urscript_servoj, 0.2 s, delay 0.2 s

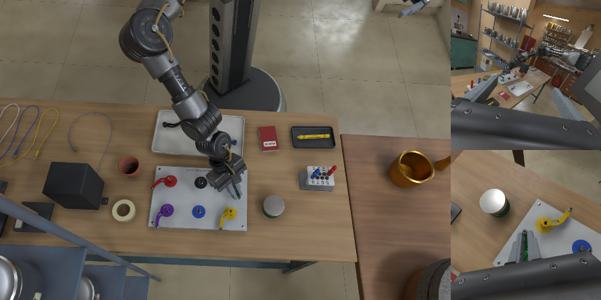R joints 82 63 -121 79 -21 -4 -80, 597 -542 56, 52 5 -85, 13 -99 2, 8. L joints 53 43 -43 115 -41 27 -102, 465 67 392, -9 -99 -7, -99 8 13, 110. Torso joints 798. Camera 802 -781 987, -33 29 -90, 59 81 4
servoj([1.4349, 1.0929, -2.1117, 1.3855, -0.3720, -0.0785, -1.3877]) # right
rq_move(235) # right
servoj([0.9227, 0.7591, -0.7576, 2.0155, -0.7186, 0.4778, -1.7831]) # left
rq_move(0) # left
set_torso([0.798])

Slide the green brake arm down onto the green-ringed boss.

servoj([1.4242, 1.0863, -2.1098, 1.3790, -0.3661, -0.0839, -1.3789]) # right
rq_move(254) # right
servoj([0.9230, 0.7587, -0.7579, 2.0144, -0.7189, 0.4782, -1.7835]) # left
